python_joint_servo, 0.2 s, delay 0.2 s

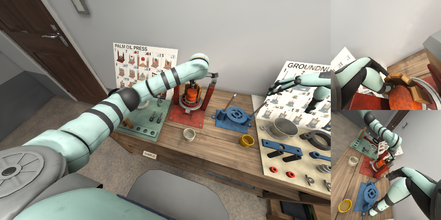R joints 56 81 -25 111 132 -87 9, 466 -255 293, -1 0 -100, 50 87 0, 81, tips 13 -10 103, 18 89 104, 3 90 105. L joints 72 21 -46 77 60 -114 112, 633 49 151, 5 -5 -100, -93 -37 -3, 12, tips 13 -22 105, 13 -56 105, 5 -37 57. Torso joints 217. Base. Head 18 46. Camera 151 23 569, 54 22 -81, 30 -95 -5
right.servo_j([0.983, 1.419, -0.433, 1.943, 2.300, -1.517, 0.159])
right.gripper.move(0.081)
right.move_thumb(0.013, -0.010, 0.103)
right.move_index(0.018, 0.089, 0.104)
right.move_middle(0.003, 0.090, 0.105)
left.servo_j([1.261, 0.365, -0.794, 1.342, 1.041, -1.985, 1.958])
left.gripper.move(0.012)
left.move_thumb(0.013, -0.022, 0.105)
left.move_index(0.013, -0.056, 0.105)
left.move_middle(0.005, -0.037, 0.057)
torso.move(0.217)
base.move(0.000, 0.000, 0.000)
head.move(0.313, 0.802)

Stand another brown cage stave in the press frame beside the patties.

left.servo_j([1.285, 0.378, -0.738, 1.406, 1.129, -2.122, 1.998])
left.gripper.move(0.017)
left.move_thumb(0.013, -0.018, 0.105)
left.move_index(0.013, -0.060, 0.105)
left.move_middle(0.005, -0.037, 0.061)
head.move(0.311, 0.802)
